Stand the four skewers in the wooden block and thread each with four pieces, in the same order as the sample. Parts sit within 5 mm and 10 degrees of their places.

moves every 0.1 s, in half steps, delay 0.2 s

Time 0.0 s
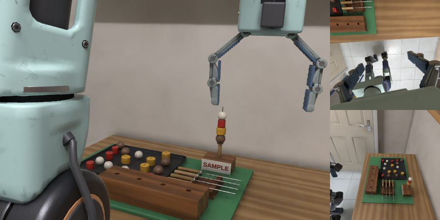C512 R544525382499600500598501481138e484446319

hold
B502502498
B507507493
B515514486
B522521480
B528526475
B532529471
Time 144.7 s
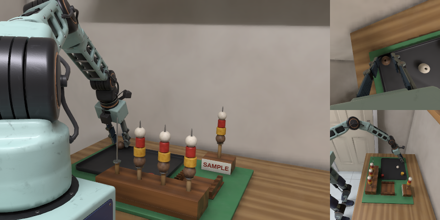C512 R464595541513587548590509458044e441489433

hold
R501500499500500500483
hold
hold
hold
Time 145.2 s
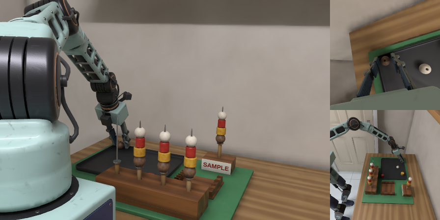C512 R464595541513587548590509458032e441490433

hold
hold
R500474500500500500497
R500446494500502500500
R503416475500504500500
R505404448500508500500e469408457
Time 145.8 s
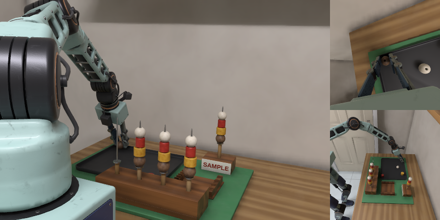C512 R464589541514587548590509458029e440485432

R508404419500516500500e457396439
R510416398499522499500
R513428384499524499500
R514438380497526500500
R514442377497526500500
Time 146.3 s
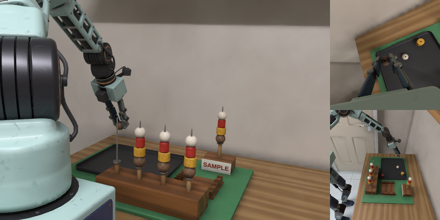C512 R466566518521586546583509445029e431458415

R514444377497526500500
R513444376496526499500
R513446376497526497500
R514446374499526499500
R515448379497524500500
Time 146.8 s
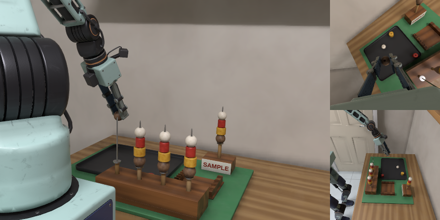C512 R469551487529587540570509429029e421440389

R512460398497518500500
R509472421497510497500e484486429
R506482443497506497500e485494450
R505490465
R503498480
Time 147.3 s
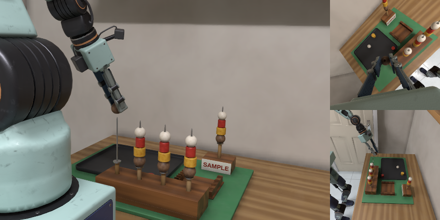C512 R472540458535587535558509419029e418432366

R503504489
hold
hold
hold
hold
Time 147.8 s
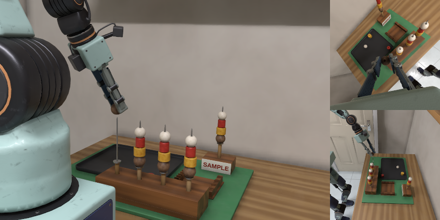C512 R473540455536587534558508419029e417432364

hold
R499504499
R499508499
R500512500
R500518500
R501530499
R500546500
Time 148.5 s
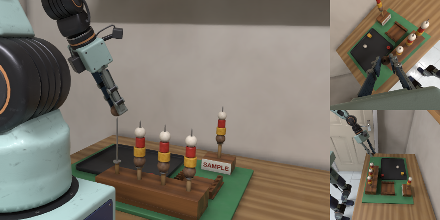C512 R473542455536587534558508419029e417433365

R500564500
R500576500
R500580500
R499578499
R499568499
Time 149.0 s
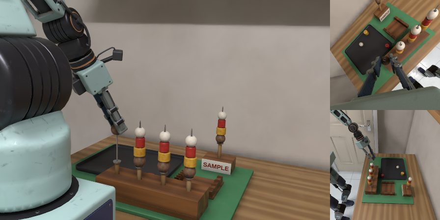C512 R473561455537587534557508418029e416438378

R499550499
R499530499
R500514500500500503515
R500502500
R500498500500500500500
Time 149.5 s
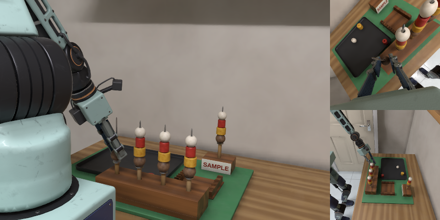C512 R473573455536587534557508418029e417442388

hold
hold
hold
R501478501500498500500
R501450504500494500500
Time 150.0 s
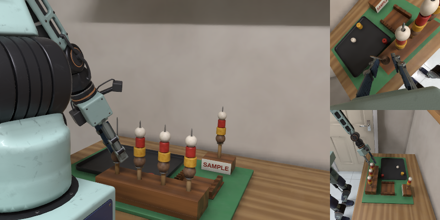C512 R473573455536587534557508418044e417442388

R507418513497484500500
R517402528493476499500
R531422551492472500500
R543454575493470499500
R549496584493470499500e562508563
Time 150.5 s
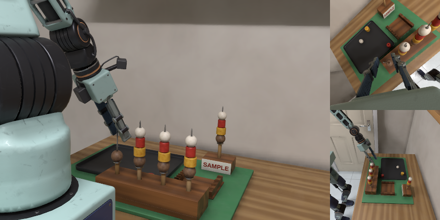C512 R475554460531588536568506427044e428432378

R544526583493470499500e547526583
R544544585493470499500e553536591
R547556588494470500500e567546594
R550566591496472501500e571556593
R550570594e563568590
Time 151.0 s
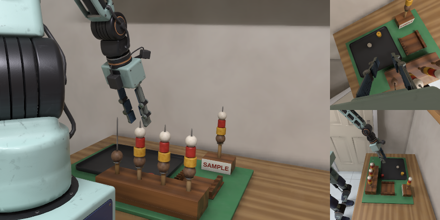C512 R488558483521591536586500449044e444439400

R547572594501494501500e550580585
R546576595e543590581
R543572587
R533558568
R522544548
